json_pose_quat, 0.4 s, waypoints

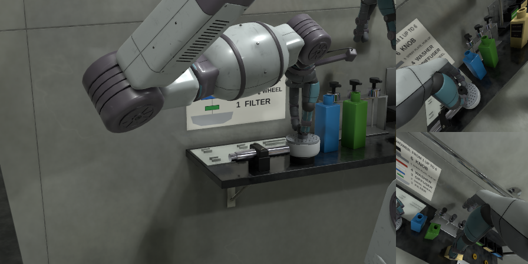R 527 -278 271, 0 0 -100, 100 0 0, 119, tips 21 -14 152, 30 130 154, 6 130 155. L 484 -44 92, -1 -1 -100, -94 34 0, 23, tips 21 -37 153, 34 -81 154, 8 -80 154. Camera -813 755 532, 89 -36 -29, -38 -92 -2
{"right": {"position": [0.527, -0.278, 0.271], "rotation": [0.000, -0.707, -0.707, 0.000], "gripper": 0.119, "thumb": [0.021, -0.014, 0.152], "index": [0.030, 0.130, 0.154], "middle": [0.006, 0.130, 0.155]}, "left": {"position": [0.484, -0.044, 0.092], "rotation": [0.005, 0.576, -0.817, 0.002], "gripper": 0.023, "thumb": [0.021, -0.037, 0.153], "index": [0.034, -0.081, 0.154], "middle": [0.008, -0.080, 0.154]}}

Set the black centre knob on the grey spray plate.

{"right": {"position": [0.528, -0.278, 0.272]}, "left": {"position": [0.485, -0.044, 0.093], "rotation": [-0.002, 0.663, -0.749, 0.000], "gripper": 0.030, "thumb": [0.021, -0.033, 0.153], "index": [0.033, -0.085, 0.154], "middle": [0.008, -0.084, 0.154]}}
